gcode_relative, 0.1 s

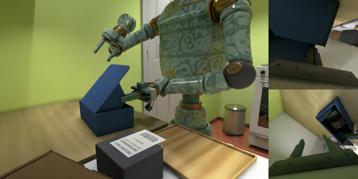R 492 -83 285, 69 13 -72, -67 50 -55, 62. L 491 121 117, 99 8 -10, -9 100 -3, 2. Base. Camera 742 677 279, -47 -86 -20, -88 48 -3

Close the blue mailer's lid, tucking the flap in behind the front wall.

T1 G91 G1 X1.6 Y13.0 Z-0.9 A-3.0 B1.1 C2.8 S61.9
T2 G91 G1 X0.0 Y0.0 Z0.0 A0.0 B0.0 C0.0 S0.0
